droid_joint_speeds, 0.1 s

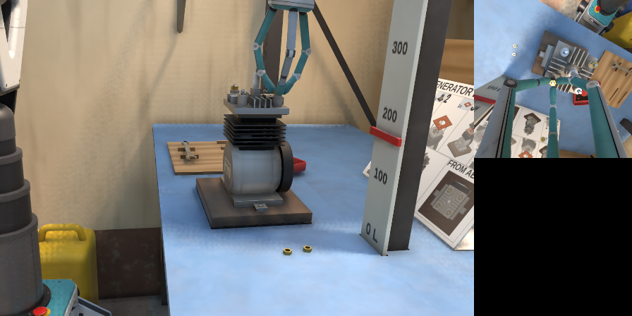R joints 103 41 -90 69 -82 100 121, 627 -227 1014, -6 5 -100, 3 100 5, 14, tips 0 -13 199, 10 8 199, -12 7 199. Torso joints 311. Camera 443 -1052 1121, 13 95 -29, 99 -12 5

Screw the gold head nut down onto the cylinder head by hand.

[-0.04, 0.02, 0.10, 0.05, -0.09, 0.02, -2.11, 0.91, 0.000, 0.000, 0.000, 0.000, 0.000, 0.000, 0.000, 0.000, 0.000, 0.000]
